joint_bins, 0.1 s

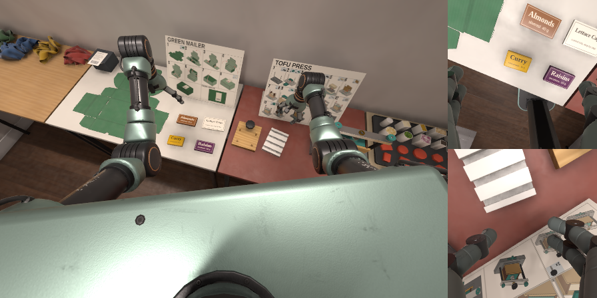R joints 28 17 59 18 -89 -47, 556 -372 115, 1 6 -100, 78 62 4, 58, tips 0 -38 146, 12 36 147, -12 37 147. L joints 37 -6 76 -5 -113 92, 590 192 266, 0 0 -100, 0 -100 0, 126, tips 0 75 145, 12 -74 147, -12 -74 147. Torso joints 945. Base. Camera 114 -8 832, 39 -4 -92, -11 -99 0

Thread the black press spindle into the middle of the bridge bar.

127 120 132 123 126 95 117 128 128 128 128 128 128 128 128 128 128 128 128 128 128 128 255 128 128 128 128 128 128 128 128 128 128 128 128 128
